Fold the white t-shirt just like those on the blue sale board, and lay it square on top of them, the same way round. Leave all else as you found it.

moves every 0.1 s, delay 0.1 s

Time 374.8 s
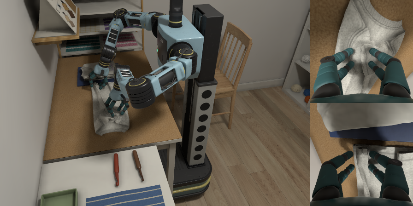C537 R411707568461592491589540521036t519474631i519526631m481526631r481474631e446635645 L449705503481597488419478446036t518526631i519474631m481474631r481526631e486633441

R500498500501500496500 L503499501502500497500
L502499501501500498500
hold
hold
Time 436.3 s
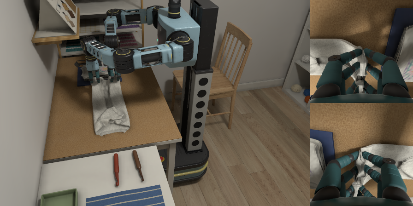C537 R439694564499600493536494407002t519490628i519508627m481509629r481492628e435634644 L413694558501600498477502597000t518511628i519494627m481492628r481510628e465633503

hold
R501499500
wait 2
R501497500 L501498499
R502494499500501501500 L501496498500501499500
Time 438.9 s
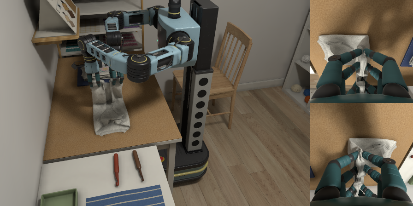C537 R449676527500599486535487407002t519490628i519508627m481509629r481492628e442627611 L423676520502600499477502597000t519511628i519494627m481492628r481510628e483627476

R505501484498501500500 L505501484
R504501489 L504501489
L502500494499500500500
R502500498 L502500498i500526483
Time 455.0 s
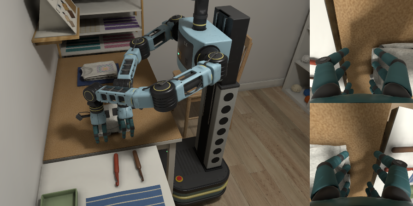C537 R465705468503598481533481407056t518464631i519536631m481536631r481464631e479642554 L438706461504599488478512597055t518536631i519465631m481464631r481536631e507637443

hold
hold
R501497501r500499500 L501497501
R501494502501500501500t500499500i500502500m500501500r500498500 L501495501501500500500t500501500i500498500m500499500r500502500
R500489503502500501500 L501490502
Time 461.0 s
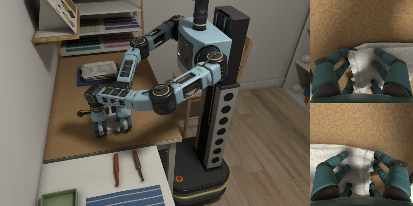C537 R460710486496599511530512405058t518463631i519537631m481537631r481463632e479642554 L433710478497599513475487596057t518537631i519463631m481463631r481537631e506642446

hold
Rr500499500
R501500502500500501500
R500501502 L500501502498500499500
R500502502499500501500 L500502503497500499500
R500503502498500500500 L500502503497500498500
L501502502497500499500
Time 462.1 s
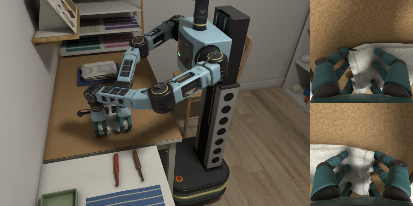C537 R460710486496599509530510405058t518463631i519537631m481537631r481463631e477642555 L433710478499600510475490596057t518537631i519463631m481463631r481537631e505642447

Rr500498499
R500502502
hold
Rt499500500 Lt500501501i500499501
hold
Rt499499500m500499500
Rr500499501
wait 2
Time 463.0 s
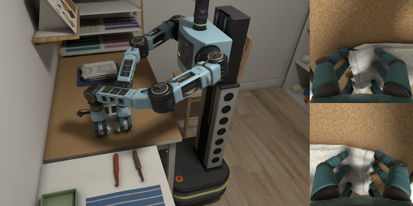C537 R460710486496600509530510405058t518463631i519537631m481537631r481463631e477642555 L433710478498600509475491596058t518537632i519463631m481463631r481537631e505642447

R500502502500499500500t500501500i500498500m500498500r500502500 Lt500499499i500502500m500502500r500499500
R500502503501499499500t500508500i500488499m500488499r500512499 L500502503t500492499i500513499m500513499r500487499
R499502505t500516498i500476496m500477496r500523496 L500501504t500484497i500525495m500525495r500475495
R499501506t500525493i500462488m500464488r500536488 L499501505501500500500t500475493i500539486m500537487r500462487
R499501505501500500500t500526492i500465486m500466486r500536486 L500501505t500475492i500534485m500533486r500465486
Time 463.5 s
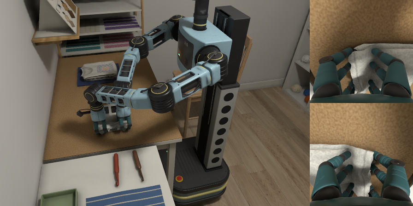C537 R460710487496599510530510405034t518473630i519523629m481523629r481475630e477642555 L433710479499600510475490596032t518526630i519478629m481479629r481524629e505642448

R500501504501500500500t500516496i500481494m500482494r500521493 L500501504501500501500t500486497i500517494m500516495r500481494
R501501504502500500500t500506500i500495500m500493499r500510498 L500500505501500501500t500495500i500503501m500506499r500491498
R500500505t500500501i500502502m500500501r500503500 L500500505502500501500t500501502i500496504m500500502r500499502
R500501506502500500500t500494503i500511504m500509504r500493503 L500501506t500507503i500487506m500491504r500508504
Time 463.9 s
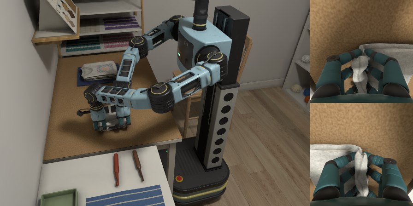C537 R459710488496599511530512405006t518486628i519508626m481510626r481489627e477642556 L433711480498599511475489596004t518514627i519494625m481490626r481510626e505643448

R499501507502500500500t500490504i500516505m500514505r500487504 L499501506502500501500t500511504i500482506m500486505r500514505
R499501507502500501500t500492503i500512504m500511504r500488504 L499501506502500501500t500508503i500486505m500488504r500513504
R499501507502499501500t501493502i500509503r500489504 L499501506503500501500t500505502i500491503m500491503r500512504
R499501506503499501500t501499501i500500501m500500501r500497502 L500502506t500500501i500501500m500498501r500503501
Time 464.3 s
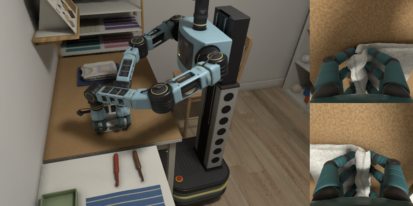C537 R459710489496599513530514406026t518479631i519522631m481520630r481481630e477642556 L432710481497599513475487596028t518522631i519478631m481480630r481518630e505643448

R499502506503500501500t500506498i500489497m500490497r500509498 L500502506503500501500t500493498i500511497m500509498r500491498
R499502506504500501500t500515495i500477492m500479492r500521492 L499502507503500501500t500486495i500523492m500520493r500479493
R499501507t500522491i500466484m500468484r500531484 L499502507503500501500t500478490i500532483m500532484r500469484
R500500506t500522490i500468481m500469482r500532481 L499500506503500501500t500478489i500532481m500532481r500467480
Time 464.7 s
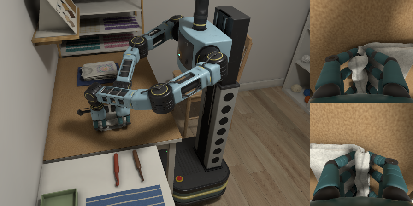C537 R458710491495598517530517406008t519487628i519511628m481510627r481489628e477642556 L432711483496599516475484595007t518513628i519491628m481489628r481511628e505643448

R500500505502500500500i500474485m500473484 L500500505t500483492i500524485m500527484r500472483
R499501505t500518491i500474484m500472483r500529482 L500501505t500483492i500525485m500528483r500471482
R499501506 L499501506i500525484m500529482
R499500507500500500500 L499501506t500482491r500471481
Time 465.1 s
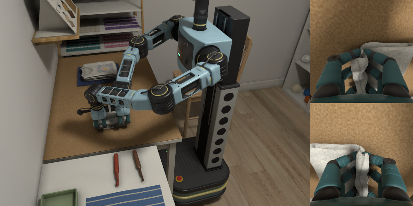C537 R458710492494598518530519407003t519489628i519508627m481509627r481490628e477641556 L432710484496598518475481595002t518511628i519493627m481490628r481509628e505644448

Rr500530482 L499501506i500526484
R499501505 L500501505
Rt500519491
R500502503i500473483r500530481 Li500526483r500470481
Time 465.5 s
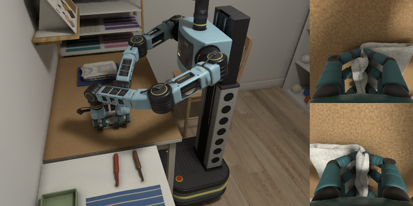C537 R458710493494598518530519407003t519489628i519508627m481509628r481490628e476641557 L431710485496598518475481595002t518512628i519493627m481490628r481509628e504644449

Rm500471482 L500502502
Rt500519490
Lt500481491
hold
Lm500530482
hold
Lm500530481r500470480
hold
hold
Lr500469480
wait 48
R500500503 L500500502
R500497503 L500497502
R500492503 L500492502499500500500
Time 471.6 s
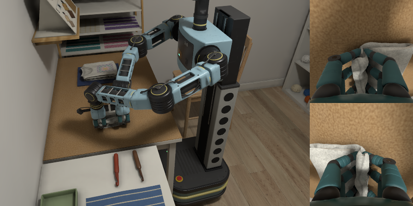C537 R458710493494598518530519407003t519490628i519508627m481509628r481490629e475641557 L431710486496598518475481595002t518511628i519493627m481491628r481509629e504644449

R500487503499500500500r500531480 L500486503
R500481504 L501481503t500481490
R500476505498500500500 L501476504498501499500i500527482
R500474507498501500500i500472482m500471481 L500474505r500469479
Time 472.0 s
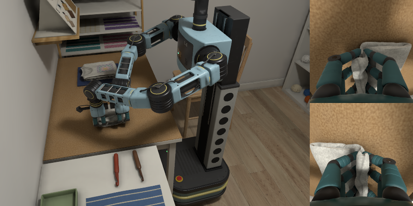C537 R457707494494598518530519407003t519490628i519508627m481509628r481490629e474640558 L431707486496598518475482595002t518511628i519493627m481490628r481509629e504642449

R499474508497500500500 L499474508497501499500
R498474510497500500500 L498474510497500499500
R498475511497500499500 L498475511497500499500
R498477512 L498477512497500499500
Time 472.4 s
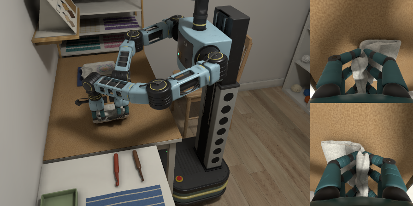C537 R457699495494599515530516406002t519490628i519508627m481509628r481490629e470636563 L431699488497599515476484596002t518511628i519493627m481490628r481509629e503639449

R498480511498500499500 L498479512
R499485510 L499484510498500499500
R499490507 L499489507
R500494505499500500500 L500494505
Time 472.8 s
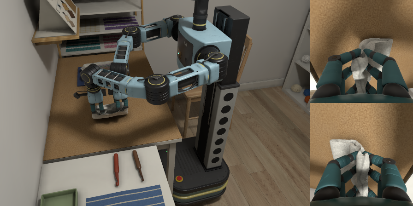C537 R456693498495599512530513406003t519490628i519508628m481509628r481490629e467633568 L430693491498599513475487596002t518511628i519493627m481490628r481509629e501635452

hold
hold
R501499501500501499500
hold
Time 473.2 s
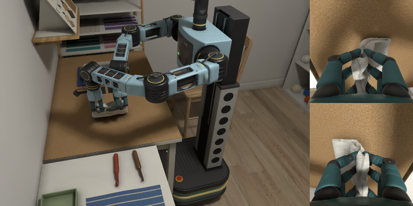C537 R456691499495599511530512406003t519490628i519508628m481509628r481490629e467632569 L429691492498599512475488596002t518511628i519493627m481490628r481509629e500635453

hold
R501500501500500500500
hold
hold
hold
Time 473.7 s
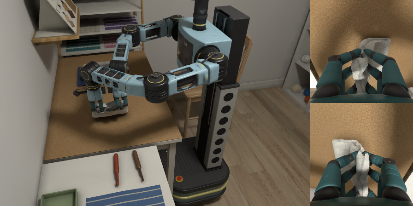C537 R456691499496599512530512405003t519490628i519508628m481509628r481490629e467632569 L429691492498599512475488596002t518511628i519493627m481490628r481509629e500635453

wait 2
R500498502 L501498501499500501500
R500497503499500501500 L501496503
R499494506 L500494505
R499492508499500500500 L499491507
R498488510 L498488510499499500500
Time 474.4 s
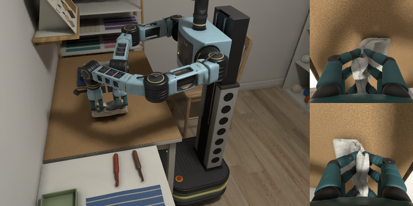C537 R455690501495599511530512405003t519490628i519508628m481509628r481490629e466632571 L429690493498599511475488596002t518511628i519493627m481490628r481509629e500634454

R497486513499500499500 L498485513
R496482515498500500500 L497482516498500500500
R496480518498500500500 L497480518
R496477520498500499500 L496477520498500499500
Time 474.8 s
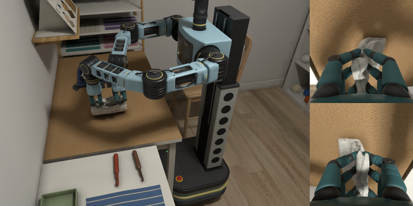C537 R454686504495599510530510405003t519490628i519508628m481509628r481490629e464630574 L428686496498599510475489596002t518511628i519493627m481490628r481509629e499632456

R496476522498500499500 L496475522498500499500
R495475523498500499500 L496475523497500499500
R495474523498500499500 L496474523
R496474524498500499500 L496474523497500500500
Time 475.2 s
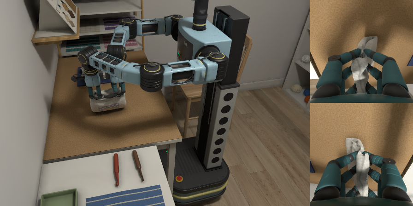C537 R452679510496600507530508405003t519490628i519508628m481509628r481490629e462627582 L426679503499600508475492596002t518511628i519493627m481490628r481509629e496629463

R496474523498500499500 L496474523
R496475523 L497475523497500500500
R496476522498500499500 L497476522498499500500
R496479522498498499500 L498479520498497500500
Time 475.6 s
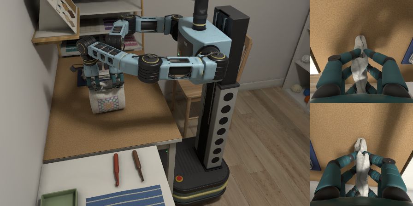C537 R451671517497600505530505405003t519490628i519508628m481509628r481490629e460624590 L425671510499600505475495597002t518511628i519493627m481490629r481509629e494624471

R496482522498495499500 L498481518498495500500
R497485523499492500500 L500485515498492500500
R498487523500488500500 L502487513499488500500
R499488525501484500500 L505488510500484500500
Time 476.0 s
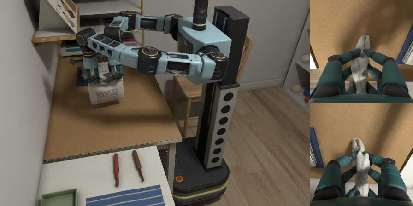C537 R449665524497600502536503407002t519490628i519508628m481509628r481490629e460622597 L424665515499600503469497595002t518511628i519493627m481490629r481509629e493621479

R499489526501480500500 L508489508500480500500
R500490526501477500500 L511490507500478500500
R501490526501476500500 L513490507500476500500
R502491526501475500500 L515491507501475500500
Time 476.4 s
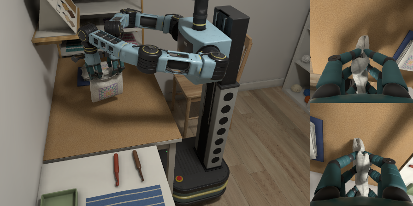C537 R449662532497600502555503416002t519490628i519508628m481509628r481490629e460622605 L425662518499600503450497587002t518511628i519493627m481490629r481509629e493619480

R502492525501475500500 L517492506501475500500
R502493524501475500500 L518493506501475500500
R501494523501475500500 L519494506500475500500
R501495521500475500500 L520495507500475500500
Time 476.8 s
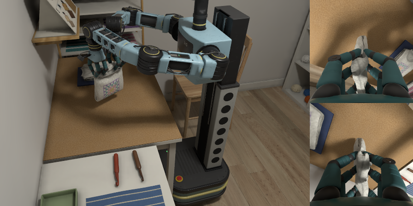C537 R449660540496600501575504434002t519490628i519508628m481509628r481490629e461622612 L430660520497600503429496570002t518511628i519493627m481490628r481509629e494618476

R500495520500476500500 L520495507500475500500m500530480
R500496519500476500500 L520496506501475500500
R499497518501475500500 L520497506501475500500
R499498516501475500500 L520497506501475500500
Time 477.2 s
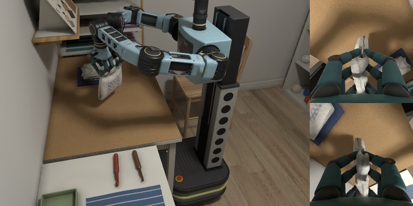C537 R448659547496600500590504456002t519490628i519508628m481509628r481491629e463622619 L436658523496600502413495548002t518511628i519493627m481491628r481509629e494617472

R498498515501475501500 L520498507500475500500
R498498515501475501500 L521498508500475500500
R498497514501475501500 L521498509500475500500
R499497513500475500500 L522498509501475500500
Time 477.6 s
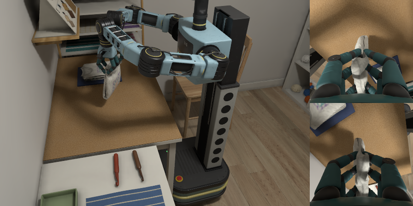C537 R447658552495600499598505482002t519490628i519508628m481509628r481491629e464623624 L442658525495600501403495523002t518511628i519493627m481491628r481509629e495616469

R499498512500475500500 L522498510501475500500
R499498511500475500500 L522498510501475499500
R499498510501475501500 L522498511500475499500
R499498509501475501500 L523498511500476499500
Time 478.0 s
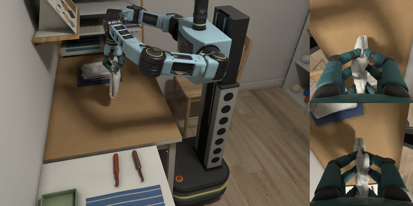C537 R446658555496600498600505509002t519490628i519508628m481509628r481491629e466624627 L448657528494600501400494496002t517511628i519493627m481491628r481509629e496616467

R499498508500475501500 L523498512500476500500
R500498506500475500500 L523499512500475500500
R501499505500475500500 L522499513500475500500
R501499504500475500500 L522499513500475500500
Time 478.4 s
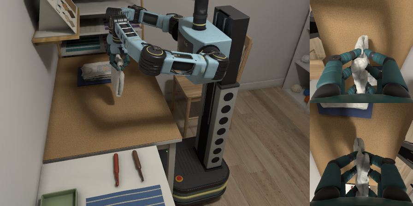C537 R446657558496600497594505535002t519490628i519508628m481509628r481491629e467625630 L455657532494600499405494470002t517511628i519494627m481491628r481509629e496614468

R501499504500476501500 L522499514500475500500
R502498503500476501500 L522499514501476500500
R504498502500477501500 L522499513501477500500
R505499502500481500500 L520499512501481500500
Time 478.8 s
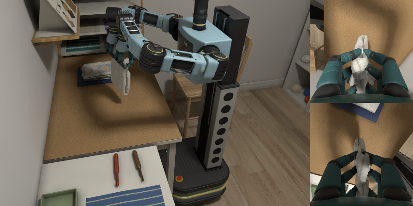C537 R446657559496600496581506558002t519490628i519508628m481509628r481491629e468625631 L461657537495600497416494446002t517511628i519494627m481491628r481509629e496613469

R506499501500485500500 L518499510500484500500
R506499502500489500500 L515499508500489500500
R507499502500492500500 L512499507500492500500
R506499502500495500500 L510499505500495500500
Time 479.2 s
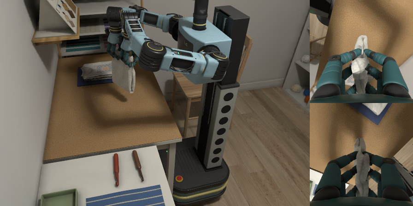C537 R447657560497600495571506570002t519490628i519508628m481509628r481491629e468626632 L466657540495600497426494433002t517511628i519494627m481491628r481509629e496611471

R506499501500497500500 L508499503
R505499501500498500500 L506499502
L504500501500499500500
hold
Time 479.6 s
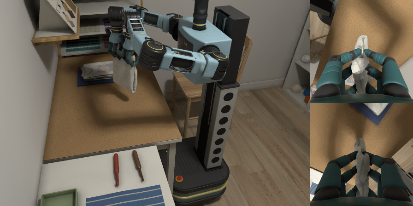C537 R449657561497600495568506573002t519490628i519508628m481509628r481491629e469626633 L468657542495600496428494431002t517511628i519494627m481491628r481509629e496611472

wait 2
L502499499
hold
R502499498
hold
R502499498
R502499498
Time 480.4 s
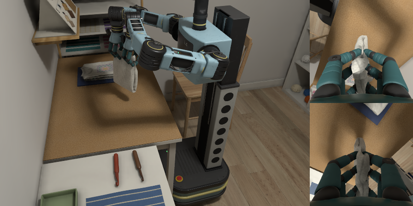C537 R449657561497600495568506573002t519490628i519508628m481509628r481491629e469626633 L469657542495600496428494431002t517511628i519494627m481491628r481509629e496611472

hold
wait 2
B500500499
B503499493
B509497481
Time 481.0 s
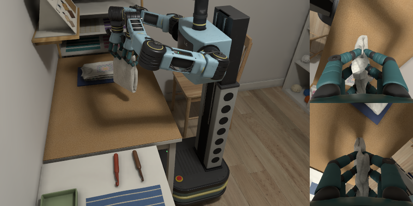C537 R449657560497600495568506573002t519490628i519508628m481509628r481491629e469626633 L469657542495600496428494431002t517511628i519494627m481491628r481509629e496611472

B517495466
B523492453
B528490442
B532488434
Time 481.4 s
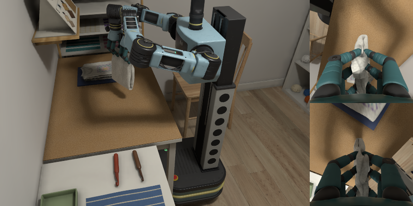C537 R445657570497600495574506567002t519490628i519508628m481509628r481491629e470626641 L462657550494600497422494437002t517511628i519494627m481491628r481509629e483611478

L502499501500499500500 B535487427
B536486424
B536486424
L502499500500500500500 B535487427
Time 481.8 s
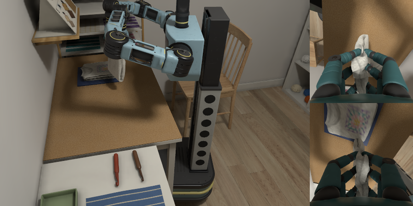C537 R436657596496600496586506550002t519490628i519508628m481509628r481491629e476626660 L449657573494600498411494454002t518511628i519494627m481490628r481509629e455611498

L502499499 B532488432
B528489440
B523491450
B518494463
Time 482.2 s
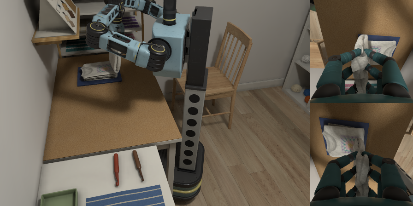C537 R434657622495600497595506532002t519490628i519508628m481509628r481491629e486626677 L442657597494600499404494473002t518511628i519494627m481490628r481509629e433611522

B511497477
hold
hold
hold
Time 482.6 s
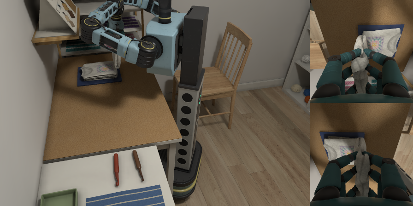C537 R435657632495600497597506524002t518490628i519508628m481509628r481491629e491626682 L441657606494600499402494480002t518511628i519494627m481490628r481509629e426611532

hold
hold
hold
hold
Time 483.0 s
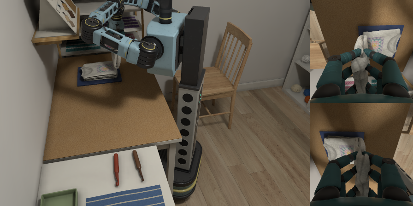C537 R435657631495600497597506525002t518490628i519508628m481509628r481491629e491626682 L441657605494600500402494480002t518511628i519494627m481490628r481509629e426611532

hold
hold
hold
hold
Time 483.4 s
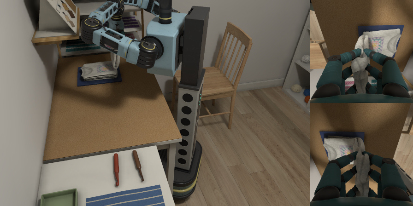C537 R435657631495600497597506525002t518490628i519508628m481509628r481491629e491626682 L441657605494600500402494480002t518511628i519494627m481490628r481509629e426611532

hold
hold
hold
hold
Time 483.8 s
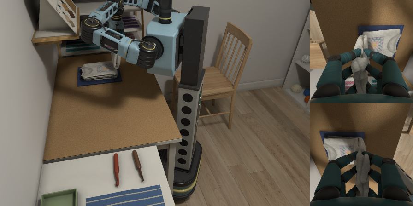C537 R435657631495600497597506525002t518490628i519508628m481509628r481491629e491626682 L441657605494600500402494480002t518511628i519494627m481490628r481509629e426611532

hold
hold
hold
hold
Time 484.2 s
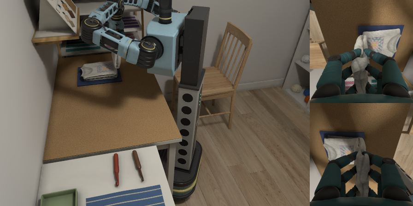C537 R435657631495600497597506525002t518490628i519508628m481509628r481491629e491626682 L441657605494600500402494480002t518511628i519494627m481490628r481509629e426611532

hold
hold
hold
hold
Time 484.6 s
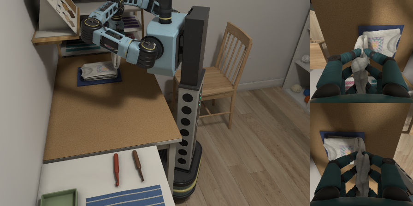C537 R435657631495600497597506525002t518490628i519508628m481509628r481491629e491626682 L441657605494600500402494480002t518511628i519494627m481490628r481509629e426611532

hold
R501501499 L501501498
R502502498501499500500 L502502497
R504505497 L504505496
